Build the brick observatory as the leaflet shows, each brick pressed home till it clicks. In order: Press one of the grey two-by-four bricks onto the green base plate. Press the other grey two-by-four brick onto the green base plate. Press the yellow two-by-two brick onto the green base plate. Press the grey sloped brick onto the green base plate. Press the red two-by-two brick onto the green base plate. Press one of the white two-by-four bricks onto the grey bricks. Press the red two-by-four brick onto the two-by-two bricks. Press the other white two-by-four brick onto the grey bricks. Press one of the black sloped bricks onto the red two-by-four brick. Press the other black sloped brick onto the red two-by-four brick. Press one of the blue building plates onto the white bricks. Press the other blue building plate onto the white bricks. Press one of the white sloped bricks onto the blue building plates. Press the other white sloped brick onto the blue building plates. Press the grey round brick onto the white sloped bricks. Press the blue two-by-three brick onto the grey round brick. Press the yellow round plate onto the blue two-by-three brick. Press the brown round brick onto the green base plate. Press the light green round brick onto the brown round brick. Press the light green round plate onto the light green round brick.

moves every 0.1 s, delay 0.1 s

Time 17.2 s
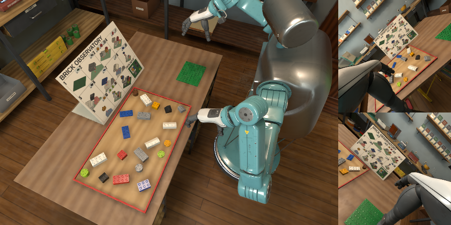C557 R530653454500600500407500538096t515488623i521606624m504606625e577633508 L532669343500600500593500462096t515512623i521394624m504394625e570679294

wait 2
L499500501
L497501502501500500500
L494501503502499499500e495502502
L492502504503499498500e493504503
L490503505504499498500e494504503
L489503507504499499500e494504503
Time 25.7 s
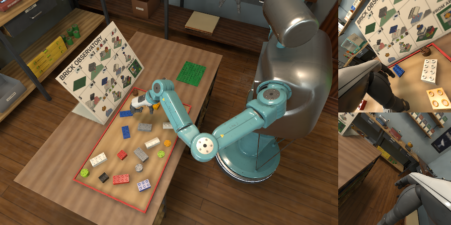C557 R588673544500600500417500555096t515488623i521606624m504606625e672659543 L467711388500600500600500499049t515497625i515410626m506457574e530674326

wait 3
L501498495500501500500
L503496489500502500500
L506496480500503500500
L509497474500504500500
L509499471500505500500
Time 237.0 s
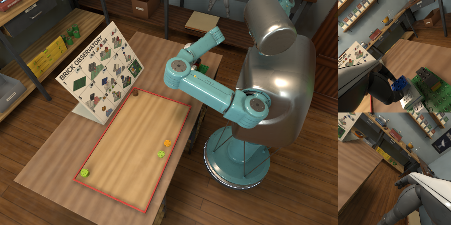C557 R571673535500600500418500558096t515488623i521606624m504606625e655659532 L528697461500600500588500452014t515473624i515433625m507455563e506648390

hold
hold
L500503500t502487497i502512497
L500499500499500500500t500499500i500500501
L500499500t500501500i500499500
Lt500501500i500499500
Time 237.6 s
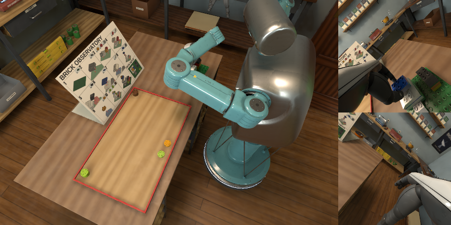C557 R571673535500600500418500558096t515488623i521606624m504606625e655659532 L528696461500600500588500452016t515474624i515431625m507455563e506647390

L500499500t500502499i500499499
L500498500t500502500i500498500
L500495500t500503500i500497500
L500491500t500502500
L500486500t500502500i500499500m500501504
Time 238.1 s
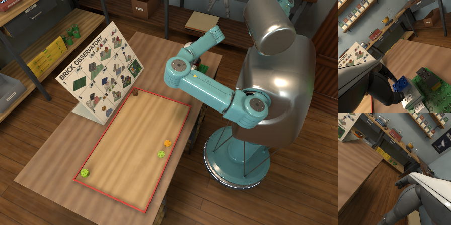C557 R571673535500600500418500558096t515488623i521606624m504606625e655659532 L528694461500600500588500452021t515478624i515428625m507455563e507646390

L500484500t500502500m500501507
L500487500m500502507
L499491500i501499500m500500506
L499495500m500500504
hold
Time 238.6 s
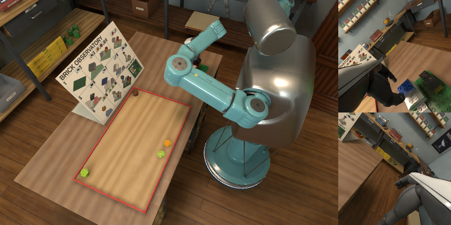C557 R571673535500600500418500558096t515488623i521606624m504606625e655659532 L528688461500600500588500452022t514479624i515427625m507457572e507643389

Lm499499502
hold
Lm500500501
Lt501501501i500499501
Lt500508502i499491502
Lt500519501i499480501
Lt501524500i500476499
Lt501525497i501477496
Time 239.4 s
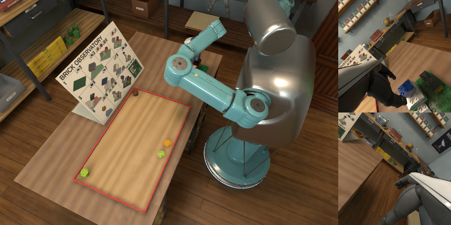C557 R571673535500600500418500558096t515488623i521606624m504606625e655659532 L528688461500600500588500452049t515496626i515408627m506457574e507643389

Li501487497
hold
Li500498500
hold
hold
hold
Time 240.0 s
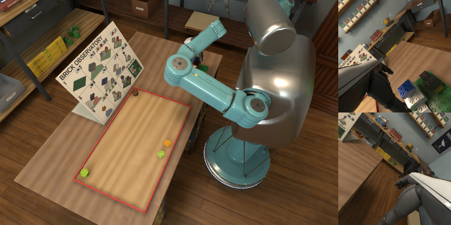C557 R571673535500600500418500558096t515488623i521606624m504606625e655659532 L528688461500600500588500452072t515512623i515394624m506457574e507643389

L499498494500502500500t500492502i500502501e497497493
L496495487501505500500t500487502i500507502e493495483
L493495476501509500500t500485500i500511501
L491497468500513500500t500488496i500512501
L489499459499517500500t500490490i500508498
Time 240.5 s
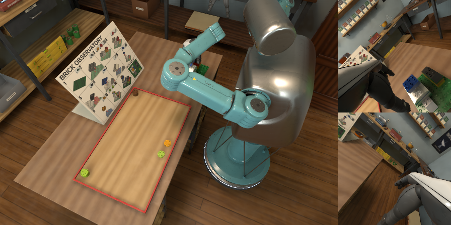C557 R571673535500600500418500558096t515488623i521606624m504606625e655659532 L525687452500600501581501442050t516496623i516406626m506457574e502643378

L487500452499519500500t500488483i499509490
L486500448500519499500t500490486i500512483
L486500446500519499500t500495491i501511484e498512421
L486500446500519500500t500496497i500503492
L486500446499519500500i500503497
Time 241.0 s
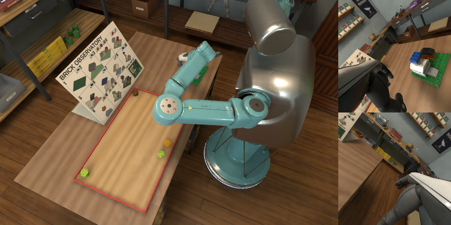C557 R571673535500600500418500558096t515488623i521606624m504606625e654659532 L518687425500600501556501417029t516483607i516422608m506457574e498649340

L485500445499518499500i500501500
L484500445499517499500t500495499i501505499m500500498
L484500445499516500500t500499500i500501500m499500500
L485501445500515500500t500497500i500503499m500500499
L485502445500514500500t500502500i500499500m500500501
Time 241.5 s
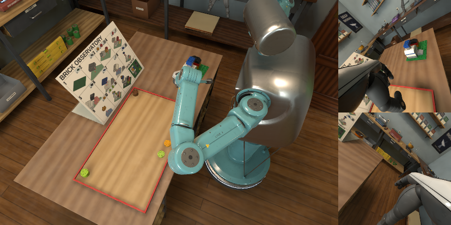C557 R571673535500600500418500558096t515488623i521606624m504606625e655659532 L510687396500600501529501404024t516480606i516425608m506457574e517657303

L485504445499514500500i500499500
L485508445499513500500i500499500
L485511446499511500500
L486517448499510500500
L487523451499508500500
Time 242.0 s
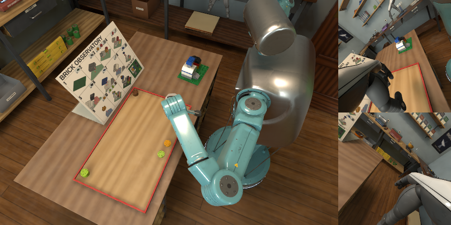C557 R571673535500600500418500558096t515488623i521606624m504606625e655659532 L502692368500600501508501400026t516481606i516425607m506457574e540657285

L488532456499506500500e526500489
L490538463499504501500e518502494
L493539476
L496535487499501500500
L499526495
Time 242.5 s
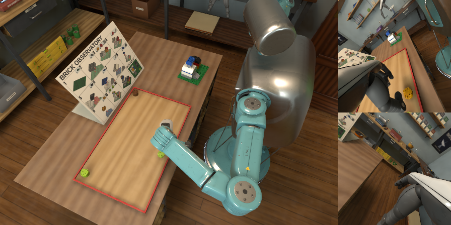C557 R571673535500600500418500558096t515488623i521606624m504606625e655659532 L498710352500600500502500400026t516481606i516425607m506457574e549657282

L500517498
L500508499
L499503500
hold
hold
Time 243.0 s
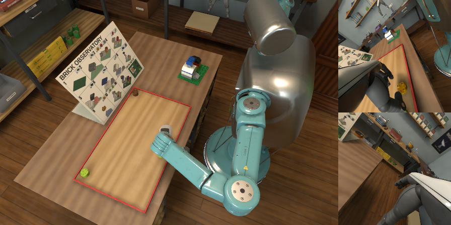C557 R571673535500600500418500558096t515488623i521606624m504606625e654659532 L497715352500600500502500400026t516481606i516425607m506457574e548657282

hold
L500503501
L500508501500501501500
L500514501
L500518501
L500517500
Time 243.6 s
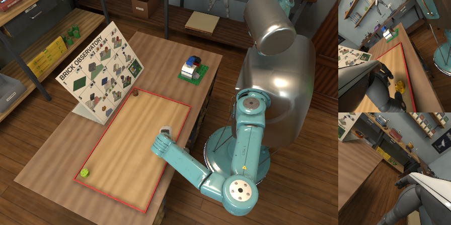C557 R571673535500600500418500558096t515488623i521606624m504606625e654659532 L497720352500600500501500400026t516481606i516425607m506457574e547658283

L500511500
L500505500
hold
hold
Lt500498500i500503500
Lt501493500i501508500
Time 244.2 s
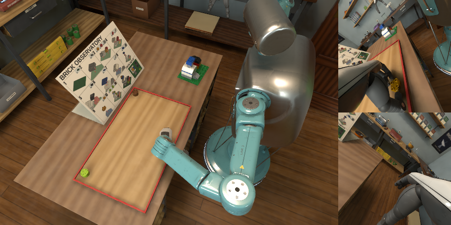C557 R571673535500600500418500558096t515488623i521606624m504606625e654659532 L497723352499600500501500400025t516481606i516425607m506457574e547658283

Lt501489500i501511500
Lt501495501i500501500
Lt500500499i500500499m500500499
Li500501499m500500497
Lt500500499i501503499
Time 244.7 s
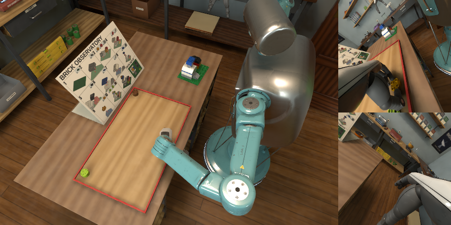C557 R571673535500600500418500558096t515488623i521606624m504606625e654659532 L497723352499600500501500400016t517475606i517431607m506457573e547658283

Lt500498499i500504499m500500497
Lt500497500m500500497
Li500503500m500500497
Lm500500497
hold
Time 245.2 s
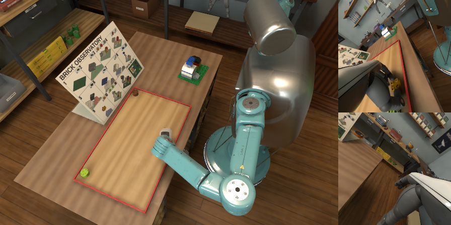C557 R571673535500600500418500558096t515488623i521606624m504606625e654659532 L497722352499600500501500400015t517475606i517433607m506457568e547658283

L500499500
L500495500500500499500
L500487500t501496499i501504499
L499477500
L499466505500498500500t501495498i501506498m500499498
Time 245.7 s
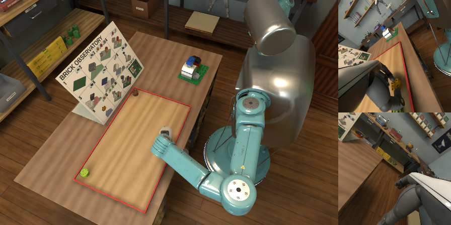C557 R571673535500600500418500558096t515488623i521606624m504606625e654659532 L497717352500600500501500400015t517474607i517433608m506457567e547657282

L499457514500496500500
L499456525500492500500t500494498i501507498m500499497
L499462536500489500500
L500470545500487499500
L501477550501485500500
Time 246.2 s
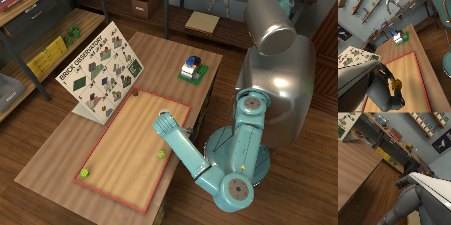C557 R571673535500600500418500558096t515488623i521606624m504606625e654659532 L497697366500600499516499401015t517474607i517433608m506455564e540658286

L503483552501483500500
L505488553501483500500i501507497m500500499e458501526
L506491555501482500500
L508494555501482500500
L511497554501482500500
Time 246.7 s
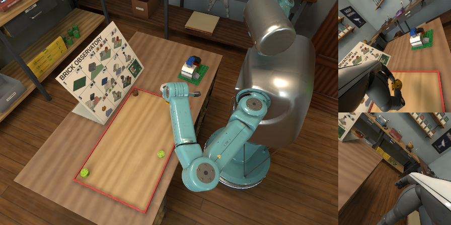C557 R571673535500600500418500558096t515488623i521606624m504606625e654659532 L500691395500600500545500411015t517474607i517433608m506455563e517658302

L512499554501482500500
L514500554501481500500e461491566
L516500553500481500500
L518500552500481500500
L519500552501482500500
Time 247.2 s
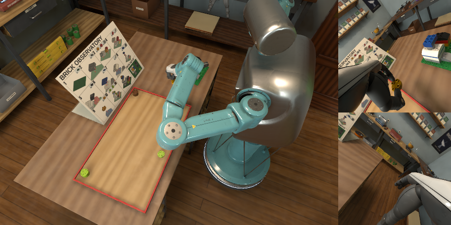C557 R571673535500600500418500558096t515488623i521606624m504606625e655659532 L508691422500600500572500431015t517474607i517433608m506455563e498654338

L521500552501482500500
L524500550500482500500e502487579
L527500549500482500500e512479576
L528500549501482501500e521470570
L527501544501483501500e528465561
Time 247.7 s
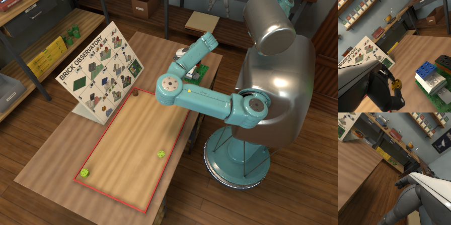C557 R571673535500600500418500558096t515488623i521606624m504606625e654659532 L521691449500600500591500458015t517474607i517433608m506455563e501645378

L525504537500485500500e529472550
L518507526500490500500e522487535
L509510513501495500500
L502509504
hold
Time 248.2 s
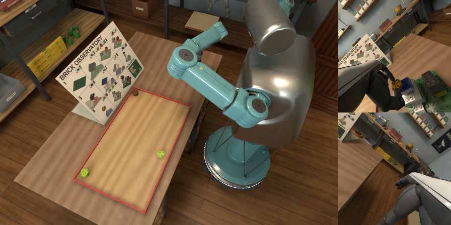C557 R571673535500600500418500558096t515488623i521606624m504606625e654659532 L528694460500600500596500473015t517474607i517433608m506455563e511639393

hold
hold
hold
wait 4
L500501499499501500500
L499502499
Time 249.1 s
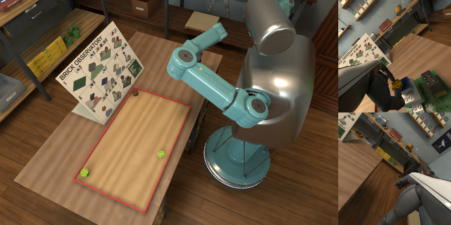C557 R571673535500600500418500558096t515488623i521606624m504606625e654659532 L528695460500600500596500472015t517474607i517433608m506455563e511639393

L499503500
L498503501
L499504501
L499505500
L500505500
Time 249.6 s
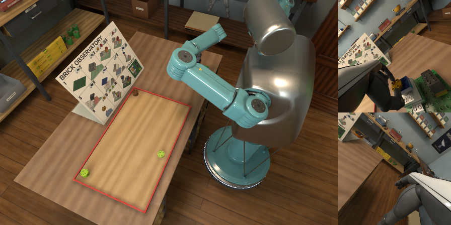C557 R571673535500600500418500558096t515488623i521606624m504606625e654659532 L528696460500600500596500472015t517474607i517433608m506455563e510640393

hold
hold
L500506500t500493498i502508497
L500508500t500489496i502511495
L500509500i502512495
L500509500
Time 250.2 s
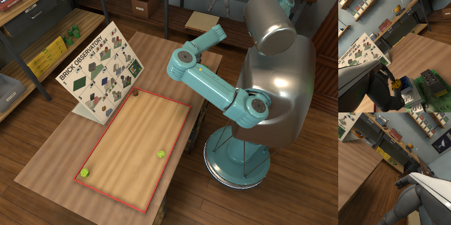C557 R571673535500600500418500558096t515488623i521606624m504606625e654659532 L528697460499600500596501472015t517474606i518433607m506455563e510640393

hold
hold
L500504500499500499500t500491497i501509497
L500500500t500497499i500503499
L500499500499500499500t500501500i500499500
Lt500502500
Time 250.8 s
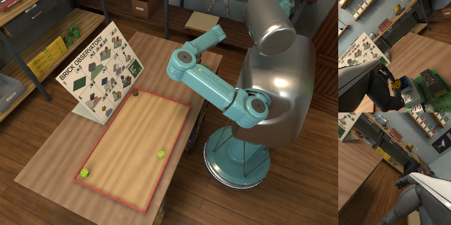C557 R571673535500600500418500558096t515488623i521606624m504606625e654659532 L528697460500600500596500472015t517474607i517433607m506455563e510640393

L500498500t500503500i500498500
L500498500t499505500i499495500m500501503
L500495500t499505500i499494500m500500506
L500491500m500502507
L500486500t500501500m500500506
